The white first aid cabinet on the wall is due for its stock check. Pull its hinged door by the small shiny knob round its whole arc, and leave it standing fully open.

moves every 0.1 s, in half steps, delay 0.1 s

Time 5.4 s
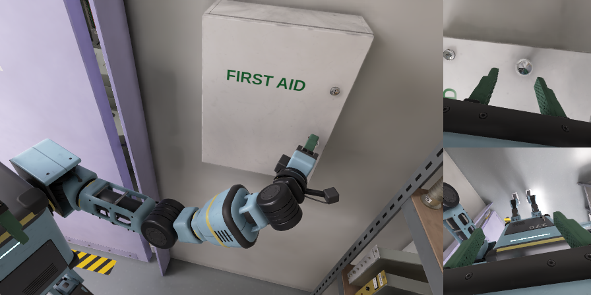C542 R426588283500600501450500413110e372573244 L562607370551504586487599502058e473647339

L529520543e509496527
L529516543499500502491e510492525
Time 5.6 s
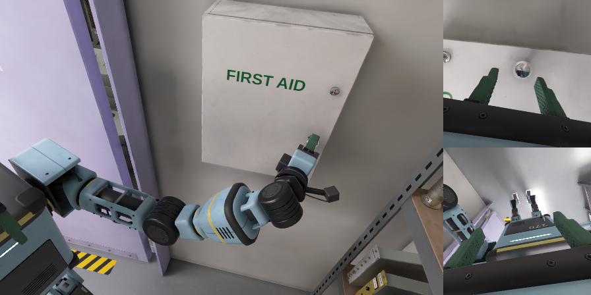C542 R426588283500600501450501413110e372572244 L565608373551504586487599503058e474647342

L522506534e509488522
L513502522500500500460
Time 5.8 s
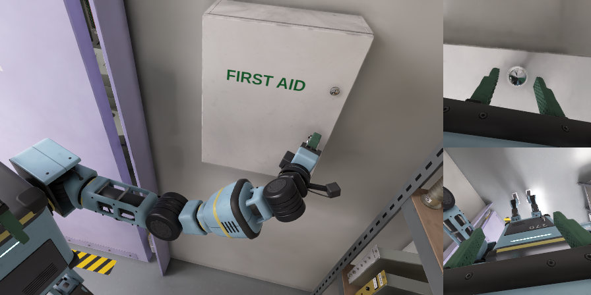C542 R426589283500600501450500413110e372573244 L568610378551505586486599503049e475647345

L507498511500500500460
L502500505500500500465
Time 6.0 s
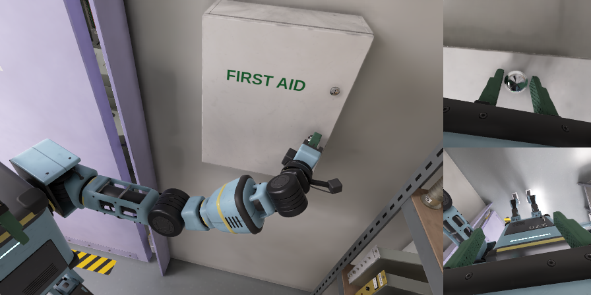C542 R426588283500600501450500413110e372573244 L569611381551505586486599503035e475645347

hold
hold
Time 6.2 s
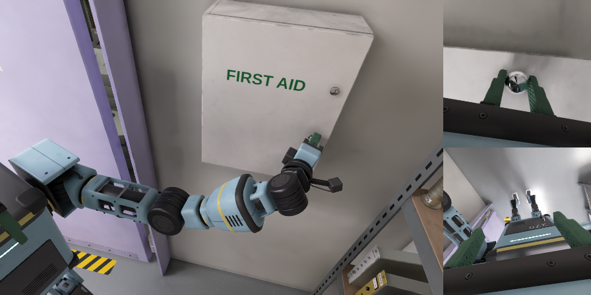C542 R426588283500600501450500413110e372573244 L569610381551505586486599503034e475645347

hold
L503500503
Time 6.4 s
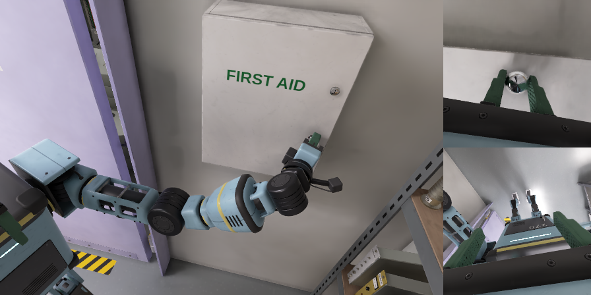C542 R426589283500600501450500413110e372573244 L569610381551505586486599503034e475645347

L499500491
L494500476502502501500
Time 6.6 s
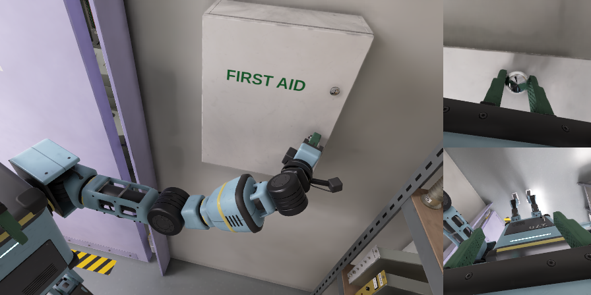C542 R426588283500600501450500413110e372573244 L569610381551505586486599503034e475645347

L484500451503502499500
L472500426504502500500
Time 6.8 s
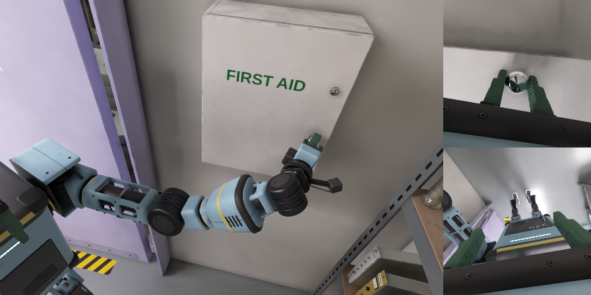C542 R426588283500600500450500413110e372573244 L569611380552505585486599503034e475646346

L462500413504502500500
L456500413504502500500
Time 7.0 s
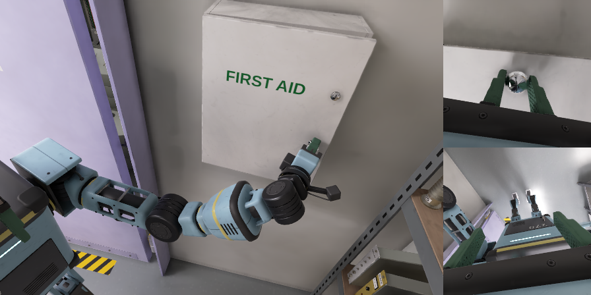C542 R426589283500600500450500413110e372573244 L567610373554503584487599504034e474649342

L451500420506502502500
L448500423506504502500
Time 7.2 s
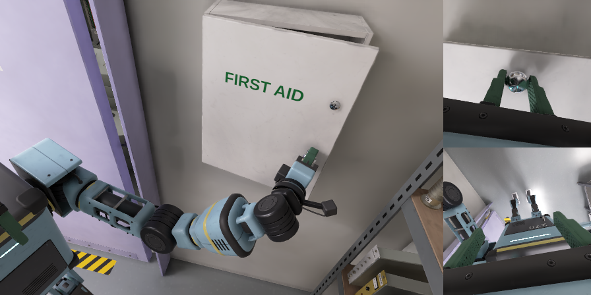C542 R426589283500600501450500413110e372573244 L562610364555502583489599505034e471653337

L440500426507502503500e474538462
L435500429508502501500
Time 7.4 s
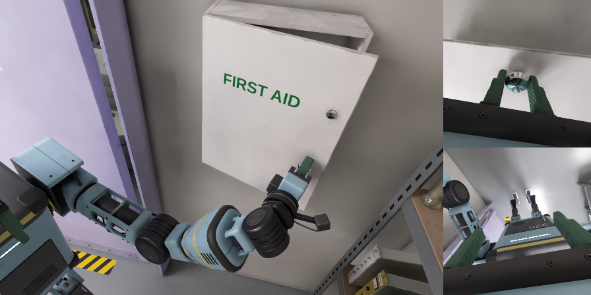C542 R426588283500600501450500413110e372573244 L557610356557501582490599506034e468657332

L432500436508502501500
L430500442
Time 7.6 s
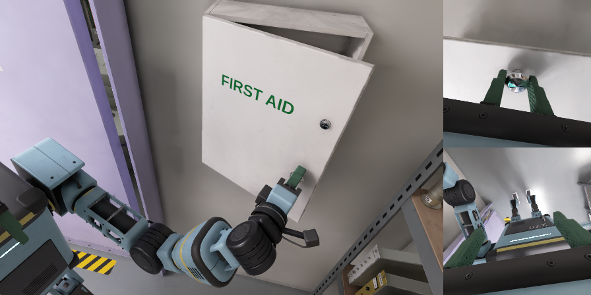C542 R426588283500600501450500413110e372573244 L550610348559499581491599508034e465661328

L426500447508500501500
L424500452508500501500
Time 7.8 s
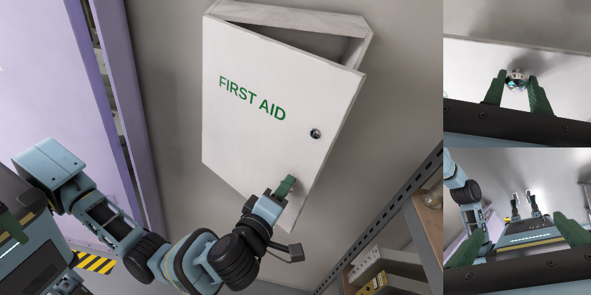C542 R426589283500600501450500413110e372573244 L543610341560498580492599508034e462665323

L420500457508500501500e467540479
L418500463509500499500e470540484
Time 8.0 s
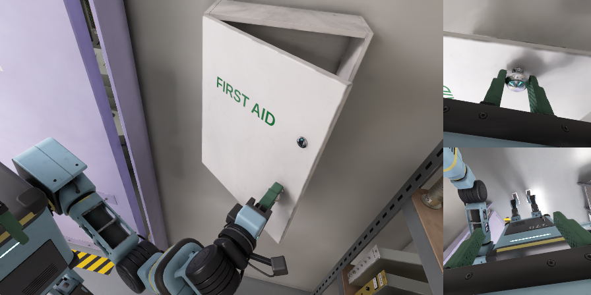C542 R426589283500600501450500413110e372573244 L534610336562497579494599509034e457669320

L416500468509500499500e479540499
L414500472509500499500e480538501
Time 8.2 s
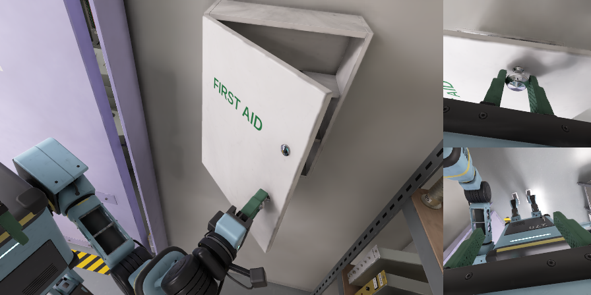C542 R426589283500600501450500413110e372573244 L526610331563496578495599510034e454673317

L414502478510500497500e474536495
L412502484508498496500e480534501
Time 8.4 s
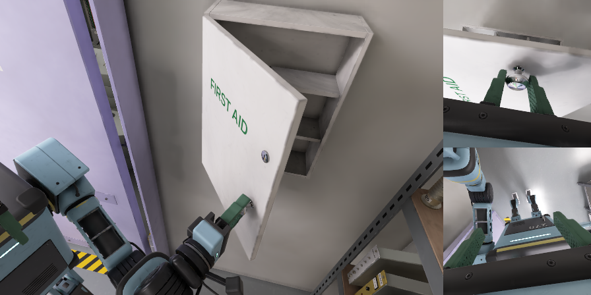C542 R426589283500600501450500413110e372573244 L516610328564495576496599510034e452677317

L410502490508498496500e489530511
L410502496508498496500e486530508
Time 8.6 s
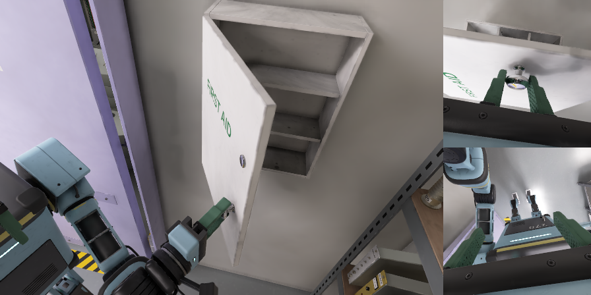C542 R426588283500600501450500413110e372573244 L506610326565493576497599511034e449680316

L411502503506496496500
L412502508506496496500
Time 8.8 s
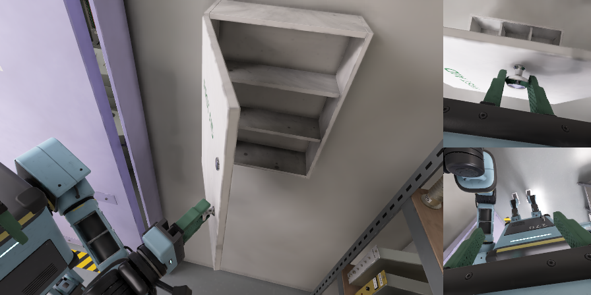C542 R426588283500600501450500413110e372572244 L497610325566492575499599512034e447682316

L410502513505496493500
L410504518
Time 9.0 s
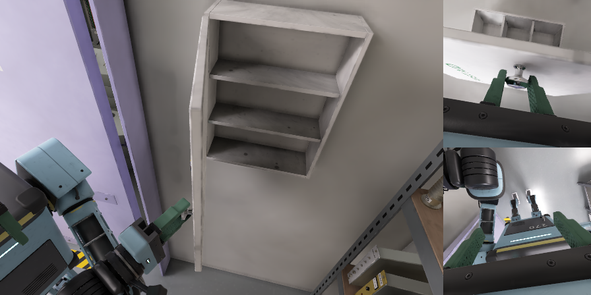C542 R426589283500600501450500413110e372573244 L487610325566491575500599512034e444685315

L412504525505494493500e483524504
L415504528505494493500
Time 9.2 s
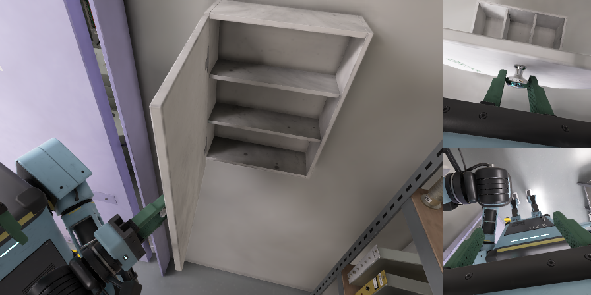C542 R426589283500600501450500413110e372573244 L477610327566490575501599512034e440687313

L424504531503492493500e496516509
L432504532e519506518
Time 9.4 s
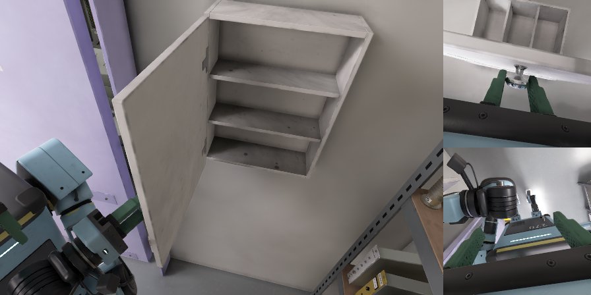C542 R426589283500600501450500413110e372573244 L468609330565489575503599512034e438688313

L444506530502492494500e521504518
L456506526e508506512
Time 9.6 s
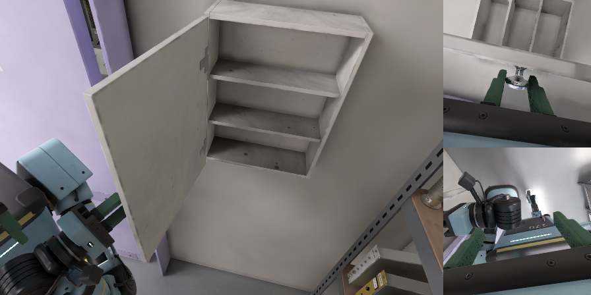C542 R426589283500600501450500413110e372573244 L460609333564488576504599512034e439688314

L469506520500494496500
L479506516
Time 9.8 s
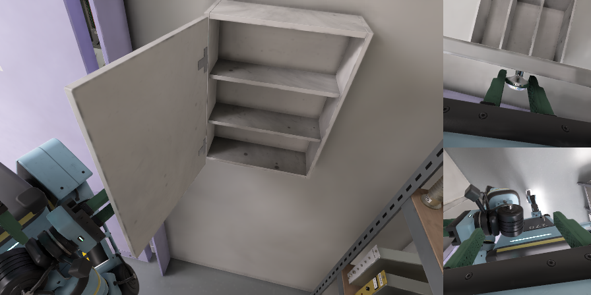C542 R426589283500600501450500413110e372573244 L455609336563487576505599512034e440688314

L490506509
hold
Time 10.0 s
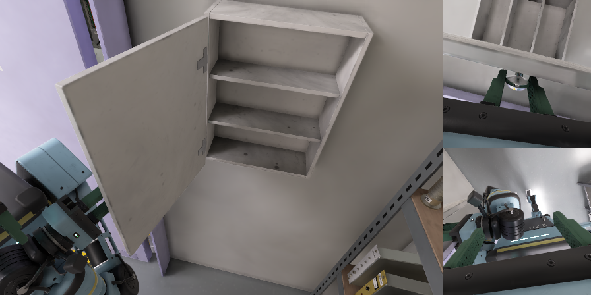C542 R426589283500600501450500413110e372573244 L453609337563487576506599512034e440688314

hold
hold
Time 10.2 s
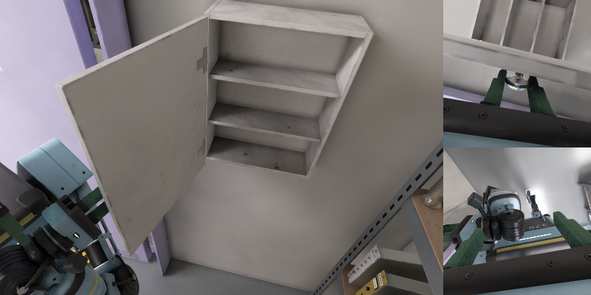C542 R427589282499600501450500413110e372573244 L453609337563487577506599512034e439688314

L493504506501494498540
L495500507501494498540
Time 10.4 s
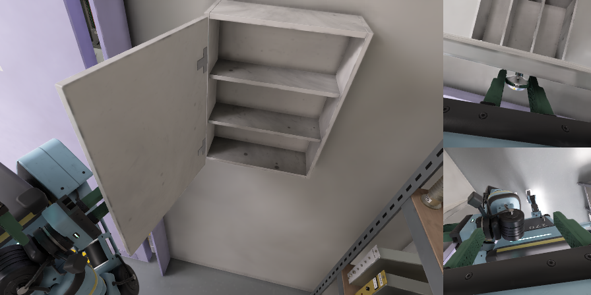C542 R427589282500600501450500413110e372573244 L453609337563487577506599512034e440688314

L497496501501496496537
hold
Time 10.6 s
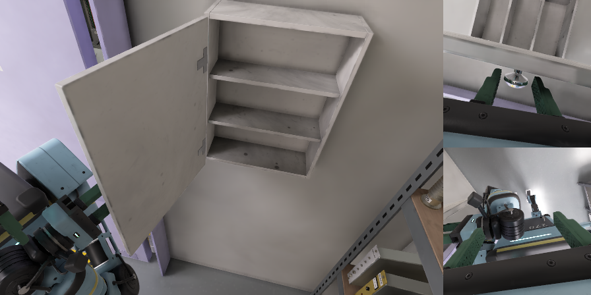C542 R426588283500600501450500413110e372573244 L452610338562487578506599512057e440688314

L497500490
L489502483
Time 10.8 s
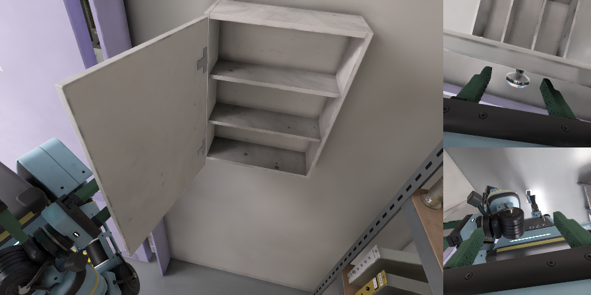C542 R426588283500600501450500413110e372572244 L452609338561486578507599512079e440688314

L475506469503496499500
L463508456505490498500e498496493
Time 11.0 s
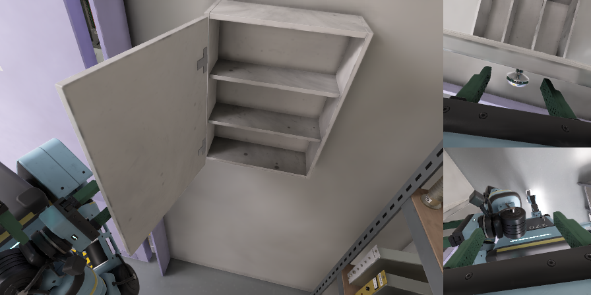C542 R426588283500600501450500413110e372572244 L451609336561486578507599512079e439688314

L458508448508484496500e504492495
L458506448508478495500
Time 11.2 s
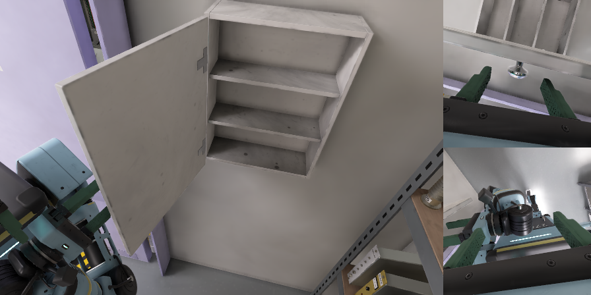C542 R426588283500600501450500413110e372573244 L447610331558484580507599515079e439688313

L464506459508478496500
L472504472508482496500
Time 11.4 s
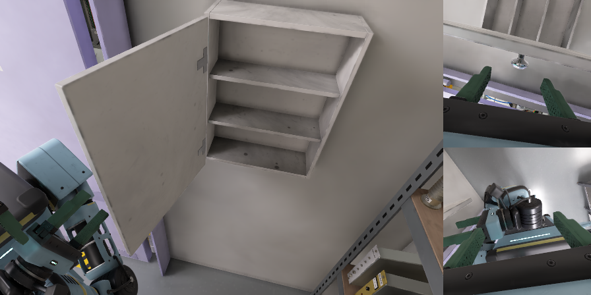C542 R426588283500600501450500413110e372573244 L443611326551480584508598518079e439687312

L486502486505490498500
hold
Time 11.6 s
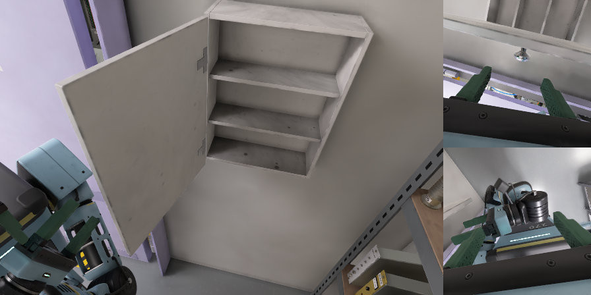C542 R426588283500600501450500413110e372573244 L439611322545477586508597522079e438687312

hold
hold
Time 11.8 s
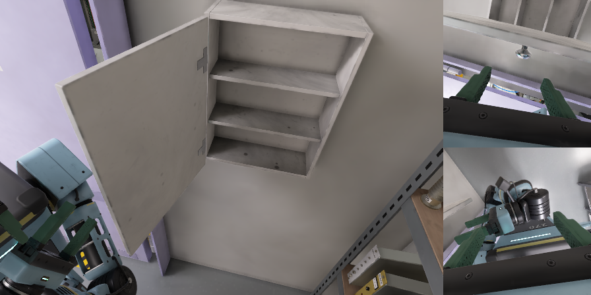C542 R426588283500600501450500413110e372573244 L439612322543476587508597523079e438687312

L500500500
hold
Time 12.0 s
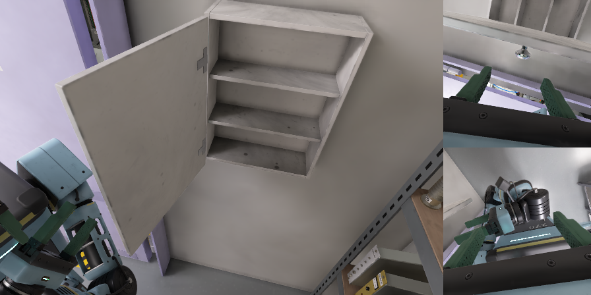C542 R426588283500600501450500413110e372573244 L439612322543476587508597523079e438687312

hold
hold
